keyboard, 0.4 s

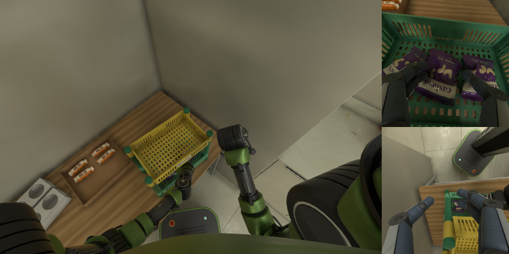R 175 703 295, 0 100 0, -67 0 -74, 44, tips 0 -31 146, 12 30 146, -12 30 147. L -85 944 323, -47 67 57, 77 0 64, 68, tips 0 43 146, 12 -42 147, -12 -42 147. Base. Camera 1021, 0 86 51, 100 0 0

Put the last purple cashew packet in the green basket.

L> a1 r10 w1 i5 j4 z3 middle 0 -1 0
